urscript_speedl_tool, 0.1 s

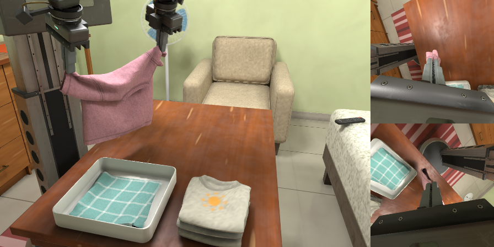R -289 185 705, -21 95 25, -70 -32 64, 3. L -78 182 934, -15 94 31, 72 32 -62, 3. Camera 510, 0 44 90, 100 0 0

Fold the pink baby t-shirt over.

speedl(in_tool([0.065, 0.064, 0.042, -0.20, 0.12, -0.09]), a=5) # right
rq_move(254) # right
speedl(in_tool([-0.062, -0.099, 0.046, 0.20, -0.11, -0.07]), a=5) # left
rq_move(253) # left
